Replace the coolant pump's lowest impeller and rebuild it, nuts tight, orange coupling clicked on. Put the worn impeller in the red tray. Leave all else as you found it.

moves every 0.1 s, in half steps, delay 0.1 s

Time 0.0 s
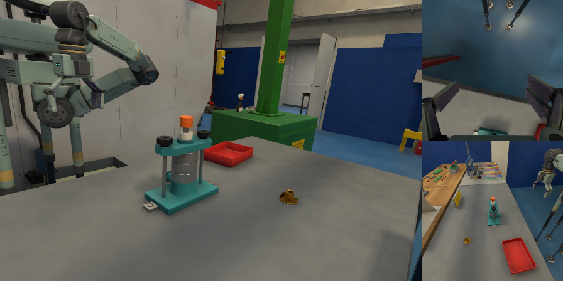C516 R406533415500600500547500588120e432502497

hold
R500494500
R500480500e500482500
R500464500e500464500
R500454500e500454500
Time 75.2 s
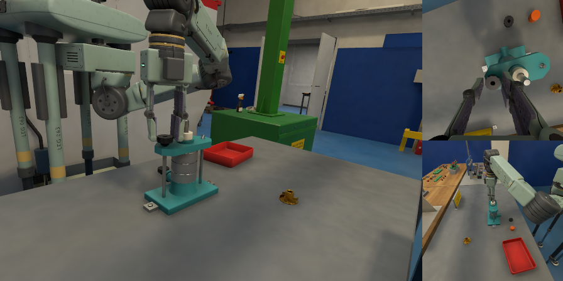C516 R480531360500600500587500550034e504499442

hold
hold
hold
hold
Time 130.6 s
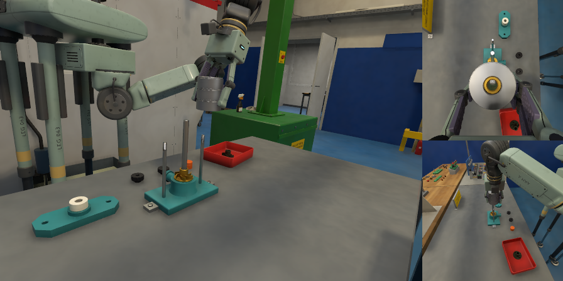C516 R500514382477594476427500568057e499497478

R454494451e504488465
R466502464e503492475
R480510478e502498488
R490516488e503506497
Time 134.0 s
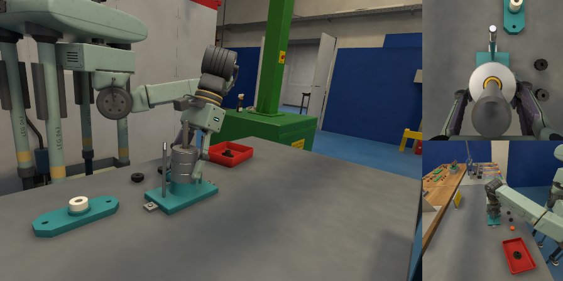C516 R491553371477594475427500568057e504512475

hold
hold
hold
R500498500
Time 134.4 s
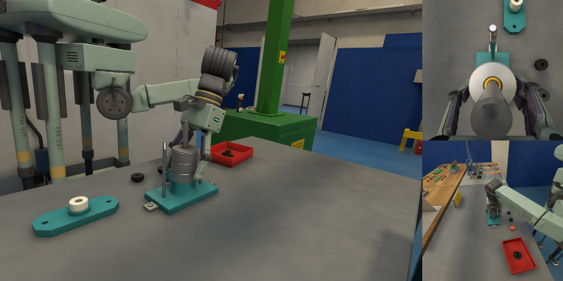C516 R491554371477594475427500568072e504512475

R500488500
R500472500
R500446500
R500422500
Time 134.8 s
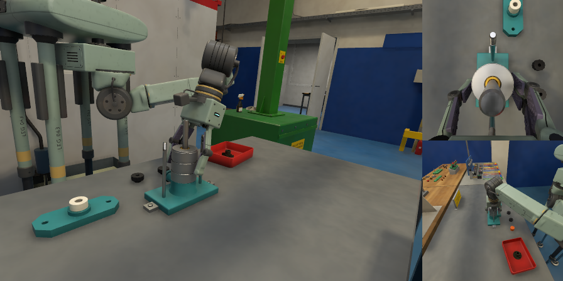C516 R491549371477594475427500568072e504511475

R500404500
R498398499
R498406499
R498422499
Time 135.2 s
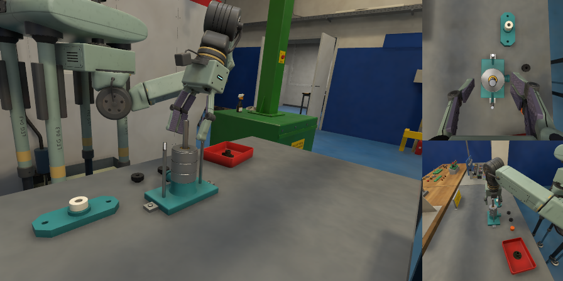C516 R491529371477594475427500568072e502502473

R497440497503500499500
R489456494
R472468483503500497500
R455476471506500494500e498476459
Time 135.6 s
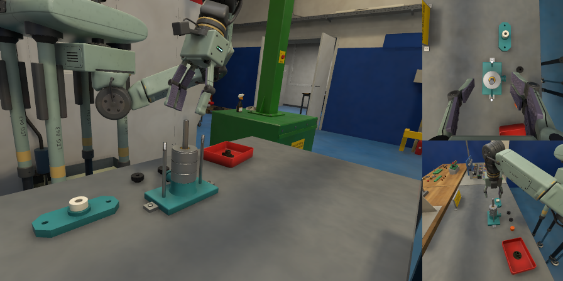C516 R489517370478594476427500568072e500495469

R432488458509500493500e502482437
R417500448509500493500e505490421
R411512446510500491500e502492413
R411520446510500491500e500498406
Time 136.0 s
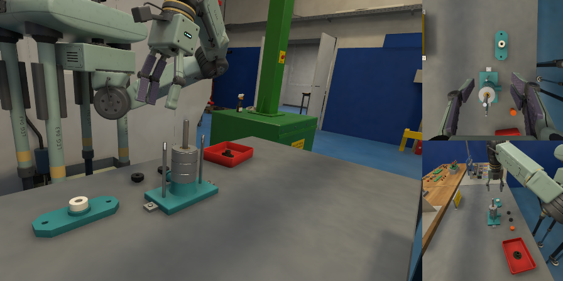C516 R471516359484597483427500568072e500490451

R413532447510500491500e496504405
R419544449509500493500e492504412
R428562457507500492500e495522415
R435576462508502490500e495528420
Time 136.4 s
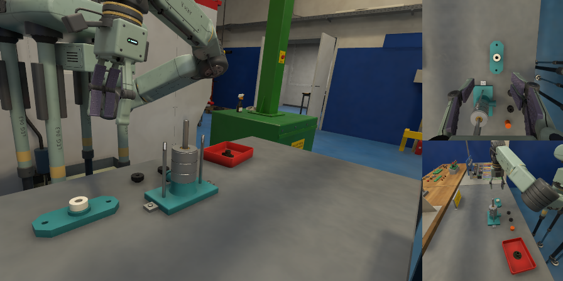C516 R456523350490599489426500568072e499490436

R451588470510500491500
R461596477509500493500
R477594487507500492500
R488584493506500494500
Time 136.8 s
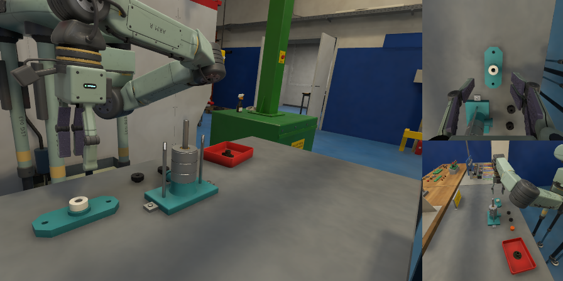C516 R446543344497600497427500568072e498495421

R493562495506500496500
R497538497
R498516499501500498500
hold
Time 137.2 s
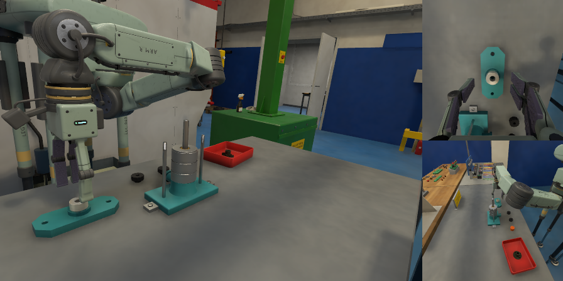C516 R444554343500600500427500568072e497499416

R500500500
hold
R502502501
R500512500
R500526500
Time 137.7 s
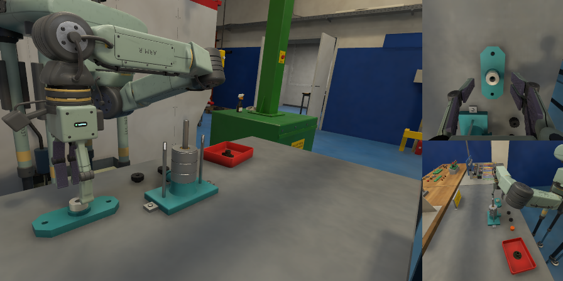C516 R444555343500600500427500568072e497499416

R500540500
R500548500
R500542500
R500530500
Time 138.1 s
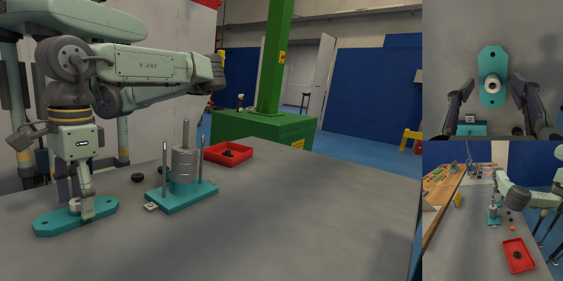C516 R444564343500600500427500568072e498502416

hold
R500504500
hold
R500500500500500500460
R500500500500500500460
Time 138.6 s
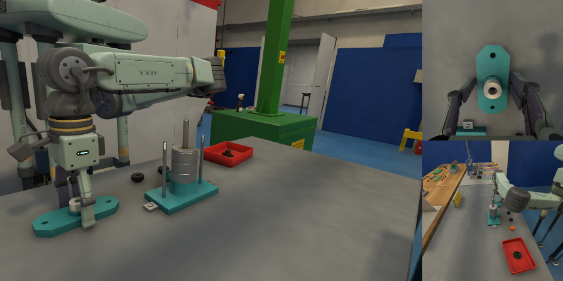C516 R444566343500600500427500568072e499504415

R499500502500500500460
R499500502500500500460
R500500500500500500460
R500500500500500500490
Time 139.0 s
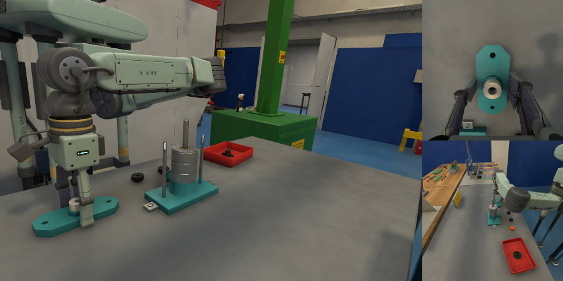C516 R444566343500600500427500568058e499504415

R500500500500500500490
R500500500500500500490
hold
hold
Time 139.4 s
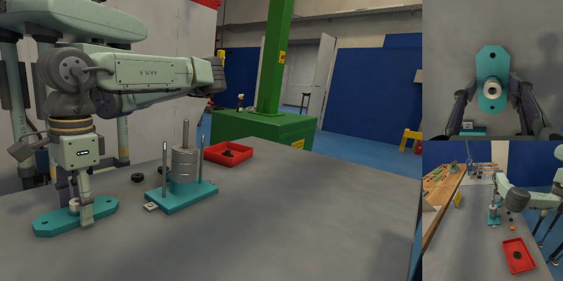C516 R444566343500600500427500568057e499504415

hold
hold
R500488500
R500470500
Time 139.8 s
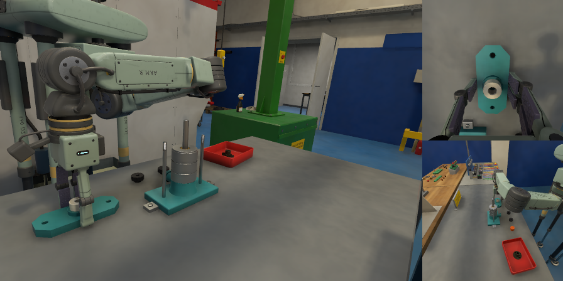C516 R444566343500600500427500568057e499504415

R502440501
R506414502
R511394506
R516388510
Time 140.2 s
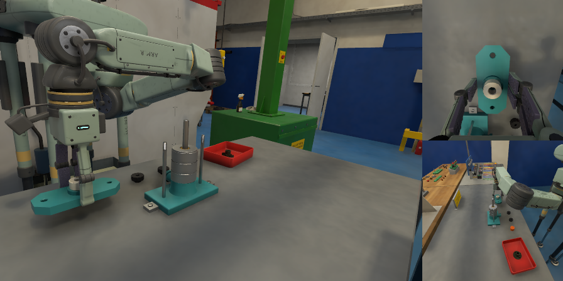C516 R445553344500600500427500568057e497499417

R524390515
R535400521
R549406529
R559414536
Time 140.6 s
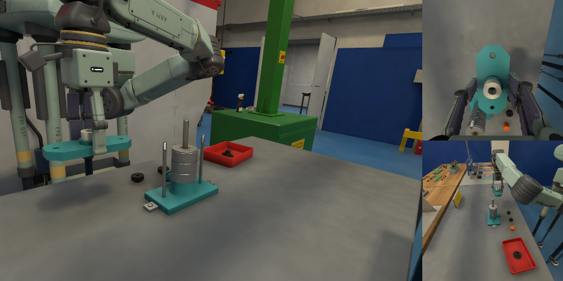C516 R452531347500600500427500568057e496490423

R568428542
R577442545
R586456550
R587468553
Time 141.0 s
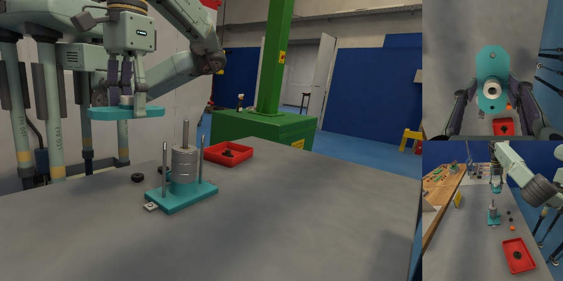C516 R467517356500600500427500568057e497487434

R584478550
R572488543
R560498535
R549506529
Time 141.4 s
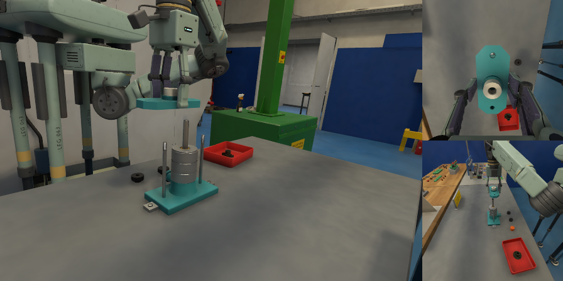C516 R483514366500600500427500568057e500490446

R532514518
R516516510
R503508503
hold
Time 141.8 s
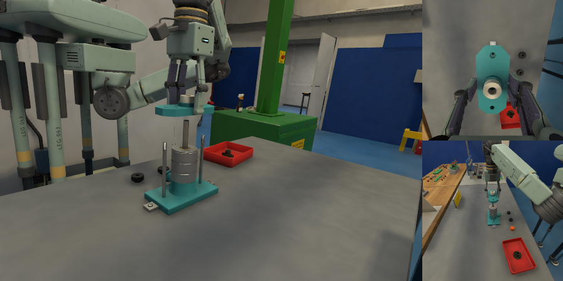C516 R490518370500600500427500568057e502493451

hold
R500504500
R500514500e499500508
R500520500e497494514
R498520499e497492514
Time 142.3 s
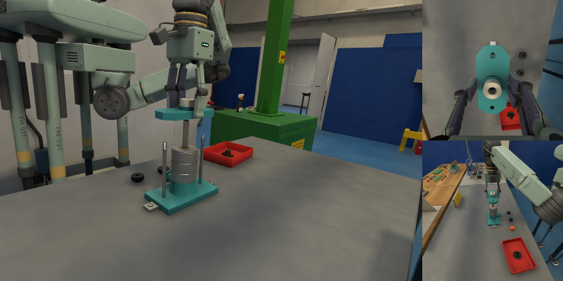C516 R490521370500600500427500568057e502494452

R497522501e500500511
R500524500e504508508
R502526501e504512506
R500526500e504512506
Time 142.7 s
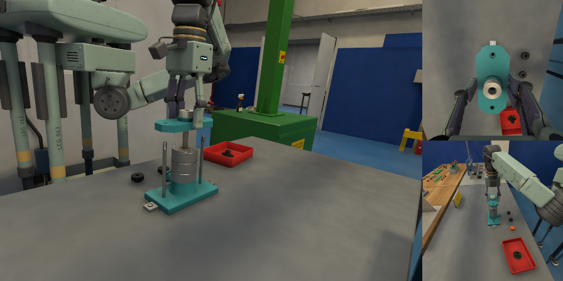C516 R489527369500600500427500568057e503495454

R499524502e505512504
R499520502e505512504
R500520500e503510503
R500518500e503508503
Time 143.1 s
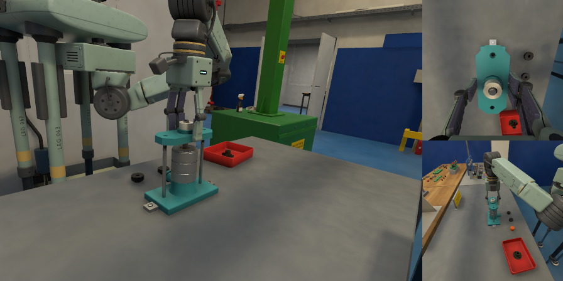C516 R489532370500600500427500568057e504497455

R500514500e503508503
R500512500e503506503
R500506500e501504503
Re499500502
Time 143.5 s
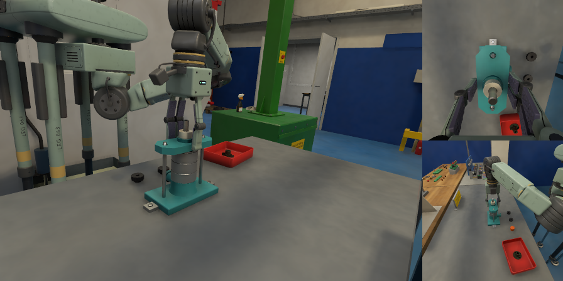C516 R489537370500600500427500568057e504499455

hold
hold
R500502500500500500514
hold
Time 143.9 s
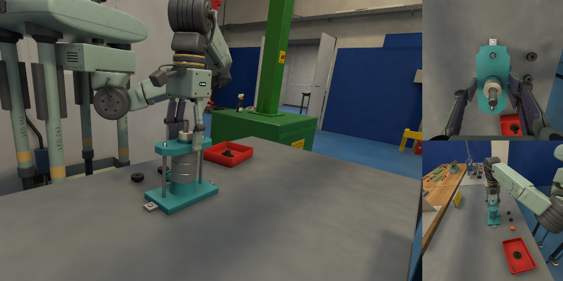C516 R489537370500600500427500568057e504499455

hold
hold
hold
hold
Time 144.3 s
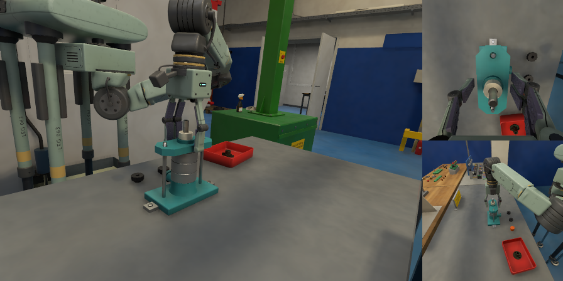C516 R490537369500600500427500568072e504499455

R500498500
R500488500
R500472500
R498448499
R500428500
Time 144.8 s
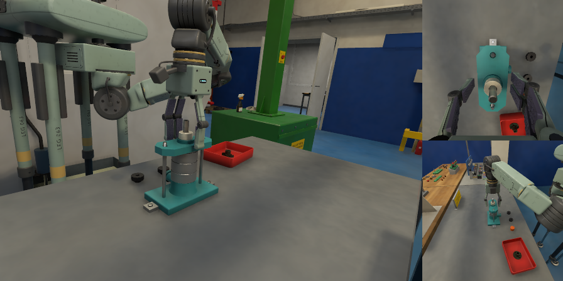C516 R489534370500600500427500568072e504498455

R499430502500498500500
R499440502500492500472
R496454505500480500500
R491464512500468500500
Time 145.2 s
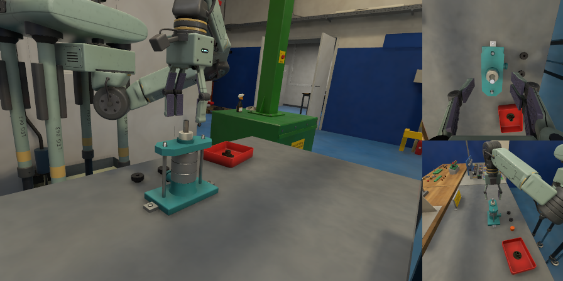C516 R489519370500600500424500565067e500490454

R488476521500462500500
R483488528500462500500
R482496532500464500500
R481502534502464501500
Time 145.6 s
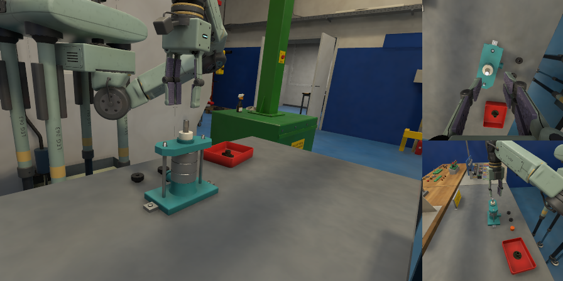C516 R487515374500600500411501545044e498486458

R481506534502462501500
R482508532500462500500e494500534
R482510532499462502500e505516527
R482512532499464502500e500510530
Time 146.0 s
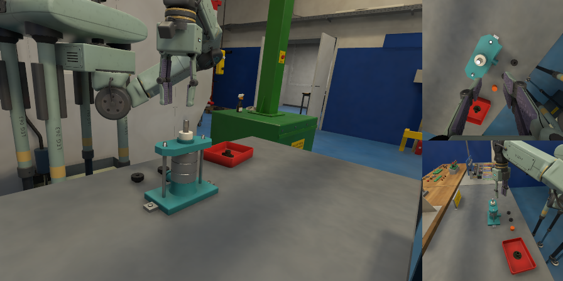C516 R483516381501600500402501518043e495483466

R482518532500462500500
R483520530500462500500
R484522526502464501500e500512523
R485524522502464501500e508522518
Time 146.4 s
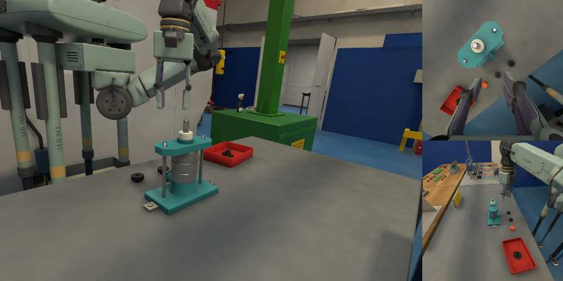C516 R479519388501600500400501490044e493484473

R488528521500462500500e497510525
R488528521499462502500e489502530
R488530521499462502500e501518520
R489532517500462500500e507524515
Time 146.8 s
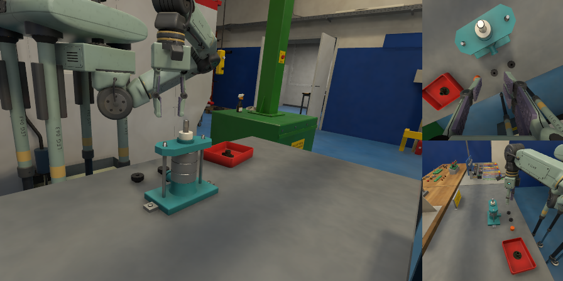C516 R476525392500600500407500464044e493486478

R493536514500462500500
R493536514502462501500
R493536512502462501500e504516512
R495536509500464500500e512526509
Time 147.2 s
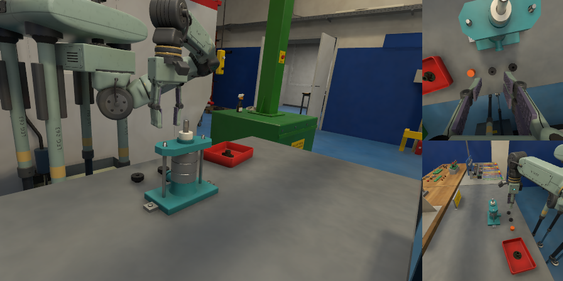C516 R474532396500600500421500439044e493489482

R495538507500462500500e504514512
R495536509500462500500e495500515
R495538507500462500500e505518508
R499538504500462500500e511526504
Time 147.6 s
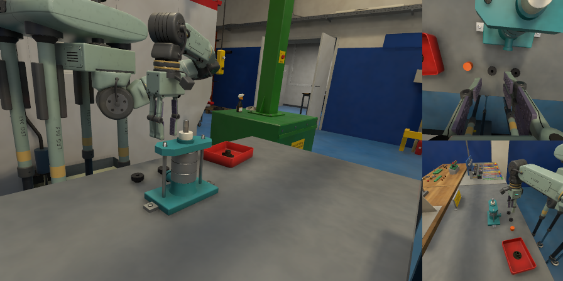C516 R473540398500600500441500419044e494492485

R499540504500462500500
R497538503500464500500e504514506
R497536503500464500500e512528502
R499536502500464500500e509522503
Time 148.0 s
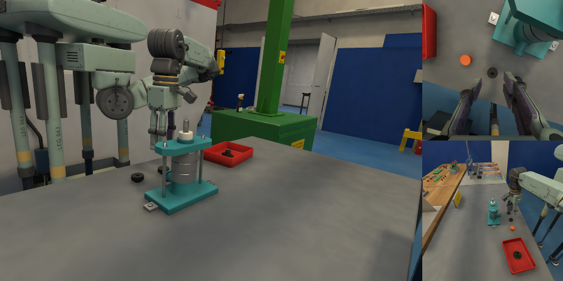C516 R472549399500600500465501406044e495496485

R499534502500466500500
R499526502500472500500
R500516500
R500506500500496500500
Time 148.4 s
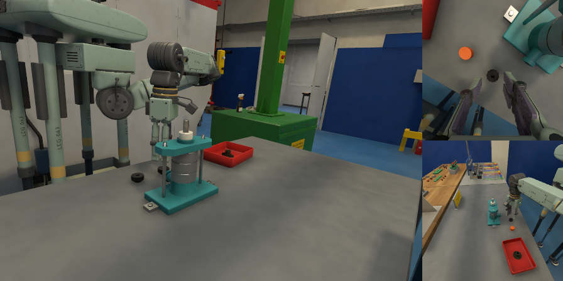C516 R472556399500600500489500401044e496498486

hold
hold
R500516500
R500532500
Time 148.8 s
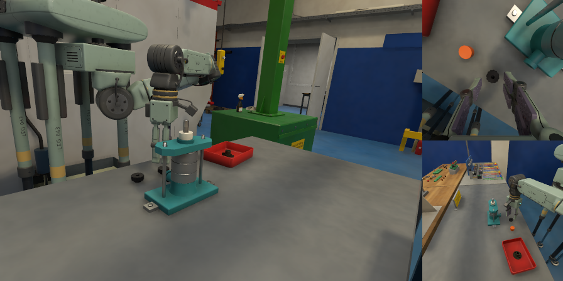C516 R472557399500600500491500400044e496498486

R500534500
R500528500
R500518500
hold
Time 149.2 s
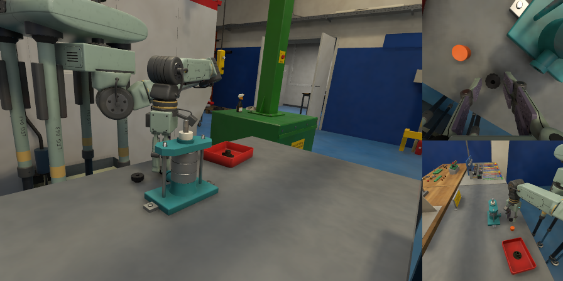C516 R472563399500600501491501400044e497500486

hold
R500500500498500499460
R500500500498500499460
R500500500500500500460
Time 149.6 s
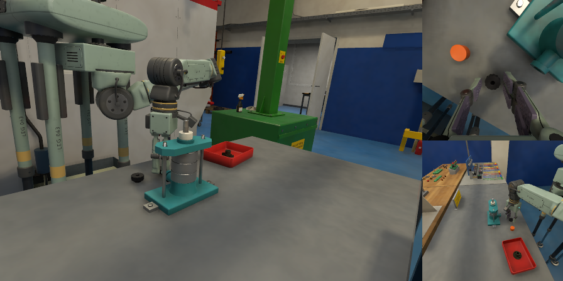C516 R472564399500600500491500400041e497500486

R500498500500500500462
hold
R500500500
hold
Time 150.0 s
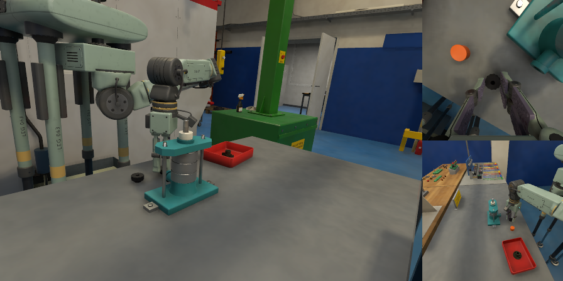C516 R472564399500600500491500400030e497500486

hold
hold
hold
R500488500
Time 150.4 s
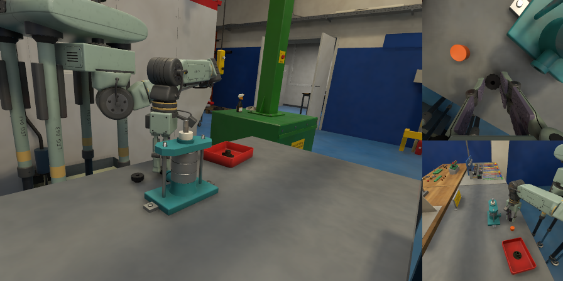C516 R472564399500600500491500400029e497500486

R500472500500496500500
R503450499500484500500
R503434497502472501500e495482496
R506424496502466501500e502492490
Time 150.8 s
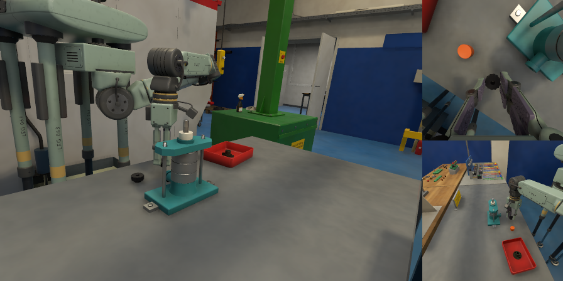C516 R473554399500600500501500400029e495497486

R506424494500464500500e495480490
R512424491500462500500e484460492
R517422487500462500500e491468484
R524426481500462500500e503484475
